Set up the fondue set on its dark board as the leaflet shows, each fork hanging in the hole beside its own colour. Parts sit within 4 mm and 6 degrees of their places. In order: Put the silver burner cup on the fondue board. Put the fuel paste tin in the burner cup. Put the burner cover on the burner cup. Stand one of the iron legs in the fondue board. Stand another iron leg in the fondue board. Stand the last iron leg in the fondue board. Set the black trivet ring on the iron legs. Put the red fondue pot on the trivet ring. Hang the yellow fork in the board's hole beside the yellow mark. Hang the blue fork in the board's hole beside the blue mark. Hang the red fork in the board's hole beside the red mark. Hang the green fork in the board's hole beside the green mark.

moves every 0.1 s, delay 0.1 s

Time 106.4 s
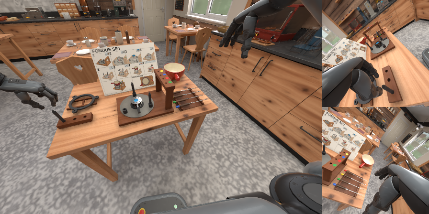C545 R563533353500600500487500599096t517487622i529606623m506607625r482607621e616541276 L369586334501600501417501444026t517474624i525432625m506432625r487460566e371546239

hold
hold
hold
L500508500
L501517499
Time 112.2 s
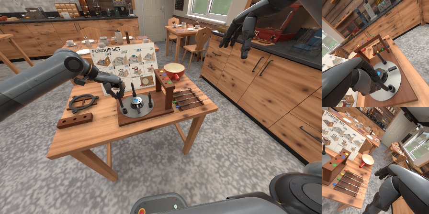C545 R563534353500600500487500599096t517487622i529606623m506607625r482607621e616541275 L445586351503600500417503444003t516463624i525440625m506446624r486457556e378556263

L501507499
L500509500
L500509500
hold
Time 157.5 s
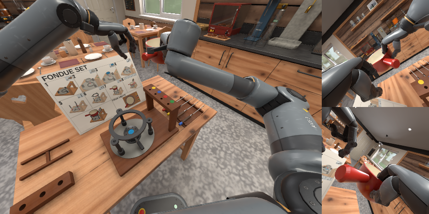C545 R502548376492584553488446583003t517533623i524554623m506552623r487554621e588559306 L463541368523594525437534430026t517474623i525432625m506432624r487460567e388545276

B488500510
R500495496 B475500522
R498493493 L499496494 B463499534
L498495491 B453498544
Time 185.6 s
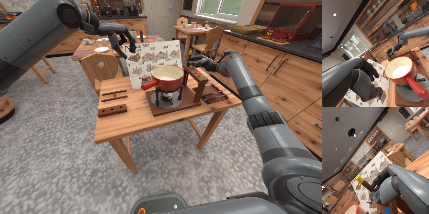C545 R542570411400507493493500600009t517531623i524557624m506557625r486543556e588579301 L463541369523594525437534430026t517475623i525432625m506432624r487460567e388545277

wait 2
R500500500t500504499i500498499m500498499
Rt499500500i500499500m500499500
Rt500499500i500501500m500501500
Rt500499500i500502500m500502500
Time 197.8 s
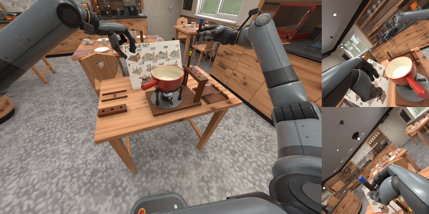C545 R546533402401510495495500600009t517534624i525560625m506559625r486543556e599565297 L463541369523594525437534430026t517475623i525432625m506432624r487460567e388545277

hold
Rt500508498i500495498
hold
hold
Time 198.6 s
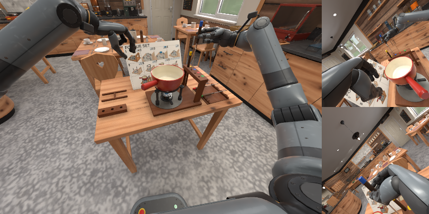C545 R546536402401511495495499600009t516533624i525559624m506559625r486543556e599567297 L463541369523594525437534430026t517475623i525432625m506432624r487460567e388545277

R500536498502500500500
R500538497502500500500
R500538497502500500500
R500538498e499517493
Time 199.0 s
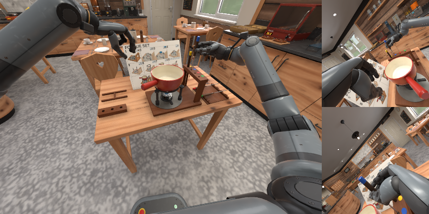C545 R546552400401511495495496600009t516533624i525559624m506559625r486543556e600575293 L463541369523594525437534430026t517475623i525432625m506432624r487460567e388545277

R500535500e498513495
R500528500e497511497
R500521500e497509498
R500514500e498505499
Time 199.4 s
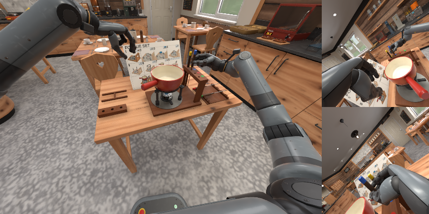C545 R546566400401511496495496600009t516533624i525559624m506559625r486543556e599582290 L463541369523594525437534430026t517475623i525432625m506432624r487460567e388545277

R500510500
R500506500
hold
hold
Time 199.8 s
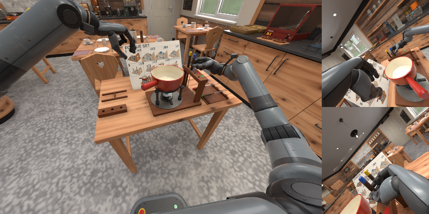C545 R546570400401511495495496600009t516533624i525559624m506559625r486543556e598584290 L463541369523594525437534430026t517475623i525432625m506432624r487460567e387546277

R499499499501500500500
hold
R500500500
Rm500497499
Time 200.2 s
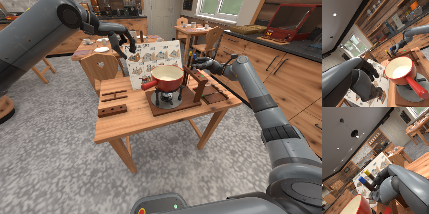C545 R546570400401511496495495600009t516533624i525559624m506559625r486543556e598584290 L463541369523594525437534430026t517475623i525432625m506432624r487460567e388546277

hold
Rt500507498i500497499m500498499
Rt500502500i500499500m500499500
Rt500499500i500501500m500501500
Rt500499500i500501500m500501500
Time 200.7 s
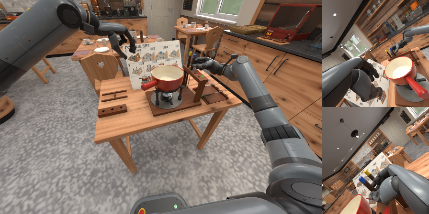C545 R546570400401511496495495600011t516532624i525560624m506559625r486543556e598584290 L463541369523594525437534430026t517475623i525432625m506432624r487460567e388546277

Rt500498500i500502500m500502500
Rt500498500i500503500m500503500
Rt500496500i500504500m500504500
Ri500503500m500504500r500499503
Rt500498499r500498506
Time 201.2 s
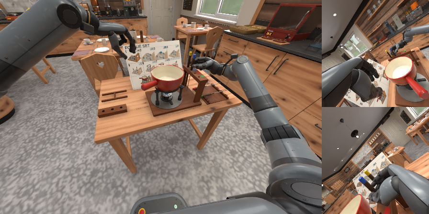C545 R546570400401511496495495600017t516530624i525563624m506562625r486543556e598584290 L463541369523594525437534430026t517475623i525432625m506432624r487460567e388546277

Rt500500499r500498507
Rr500498507
Rr500499505
hold
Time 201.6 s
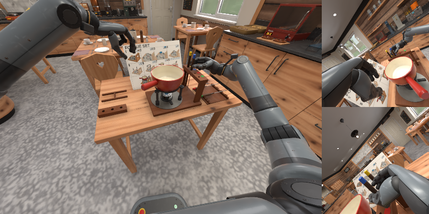C545 R546570400401511496495495600020t516528623i525565624m506565625r487541563e598584290 L463541369523594525437534430026t517475623i525432625m506432624r487460567e388546277

hold
R511494500r500500501
R524489500500499499500
R537489497502498495500
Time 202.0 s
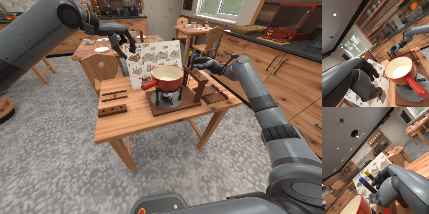C545 R548569400401511496495495600020t516528623i525565624m506565625r487540566e599584290 L463541369523594525437534430026t517475623i525432625m506432624r487460567e388546277

R543492492503497490500t500497500i500504500m500503499
R536500488505496486500
R526507486506496483500
R518512484506495483500
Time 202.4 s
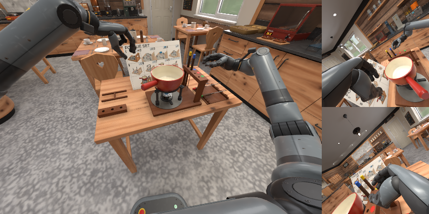C545 R564567397403525492490491599024t516526623i525567624m506567624r487540567e602577290 L463541369523594525437534430026t517475623i525432625m506432624r487460567e387546277

R513515484506495483500
R510517486505495482500e510493492
R507517489505494482500e508491493
R505517493506495483500
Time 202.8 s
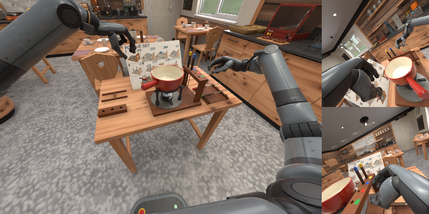C545 R571574390414550489480487597026t516525623i525568624m506568624r487540567e606574286 L463541369523594525437534430026t517475623i525432625m506432624r487460567e387546277

R503518496506495483500
R502518501506495482500
R500517505506495482500
R499517508506495482500
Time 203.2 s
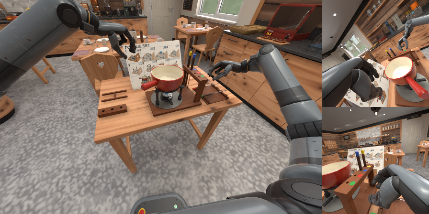C545 R573582389431572488468485594026t516525623i525568624m506568624r487540567e608572286 L463541369523594525437534430026t517475623i525432625m506432624r487460567e388545277

R498517510506495483500
R498518513506495483500
R497518515505495482500
R496518517506495482500
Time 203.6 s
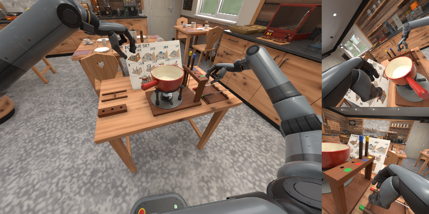C545 R573591393454588491457487589026t516525623i525568624m506568624r487540567e605571290 L463541369523594525437534430026t517475623i525432625m506432624r487460567e388545277

R495518519506495483500
R495519521506495483500
R494519523506495482500
R494518523506496483500
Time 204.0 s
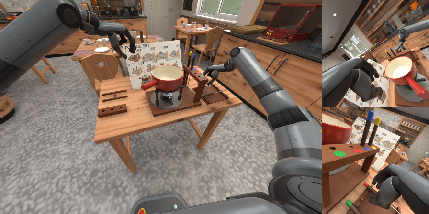C545 R573599402479598496447492585026t516525623i525568624m506568624r487540567e598570297 L463541369523594525437534430026t517475623i525432625m506432624r487460567e388545277

R494517522506496484500
R495514518505497488500
R497509512503498492500
R499504506502499495500
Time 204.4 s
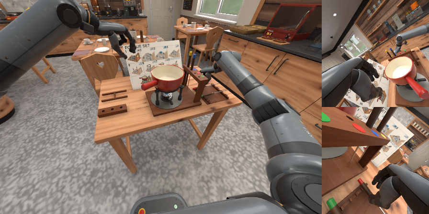C545 R571607411502600503441499581026t516525623i525568624m506568624r487540567e589569304 L463541369523594525437534430026t517475623i525432625m506432624r487460567e388545277

hold
hold
hold
hold
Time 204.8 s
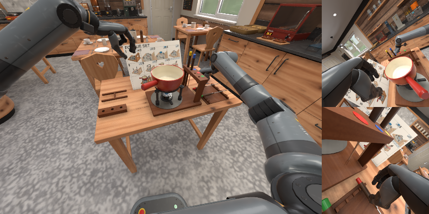C545 R571608413506600505440500580026t516525623i525568624m506568624r487540567e588569305 L463541369523594525437534430026t517475623i525432625m506432624r487460567e388545277

R501509499
R502518498
R502520498
R501516499500501500500
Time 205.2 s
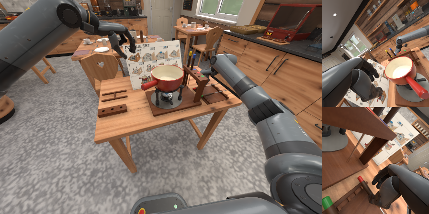C545 R571612413506600505440500580026t516525623i525568624m506568624r487540567e588570304 L463541369523594525437534430026t517475623i525432625m506432624r487460567e388545277

R500509500
hold
hold
Rt500502500i500498500m500498500
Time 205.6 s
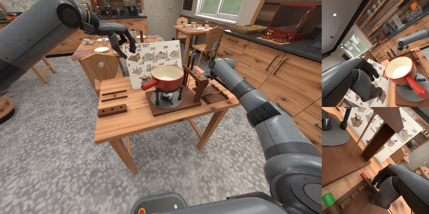C545 R571616412506600505441500581026t516525623i525568624m506568624r487540567e588572304 L463541369523594525437534430026t517475623i525432625m506432624r487460567e388545277

Rt500504500i500496500m500496500
hold
Rt500504500i500496500m500496500
Ri500496500m500496500
Rt500503500i500496500m500496500
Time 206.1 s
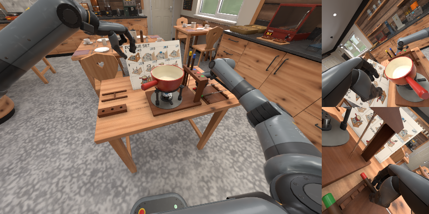C545 R571616412506600505441500581019t516529623i525565624m506564624r487540567e588572304 L463541369523594525437534430026t517475623i525432625m506432624r487460567e388545277

Rt500503500i500496500m500496500
Rt500499500i500501500m500496500
Ri500501500m500496500
Rm500496500
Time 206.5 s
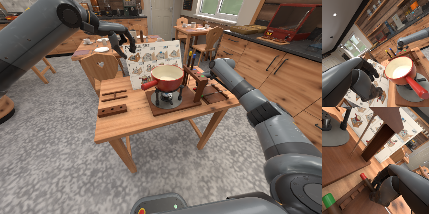C545 R571616412506600505441500581013t516531623i525562625m506559624r487540567e588572304 L463541369523594525437534430026t517475623i525432625m506432624r487460567e388545277

Rm500496500
Rm500495500
Rt501502500i500499500m500500499
Rt501506499i500497499m500499499r500500498
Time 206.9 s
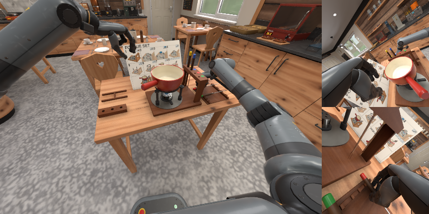C545 R571616412506600505441500581013t516529623i525563625m506555625r487540567e588572304 L463541369523594525437534430026t517475623i525432625m506432624r487460567e388545277

Rt501505499m500500499r500500497
Rt500504499m500498499
Rt500504499r500500497
Ri500498500m500497499r500500497
